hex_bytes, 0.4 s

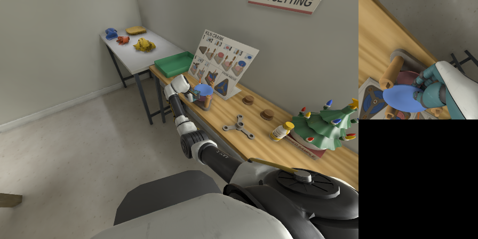R 129 517 610, 70 26 66, -23 96 -13, 0, tips 12 41 124, 25 53 126, 2 55 125, -10 43 55, -22 42 51. Base. Camera 615, 0 79 61, 100 0 0

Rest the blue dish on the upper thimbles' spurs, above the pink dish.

8268148077FB7C87EDFFF8047D681C8088117FA80981780B800800800800800800800800800
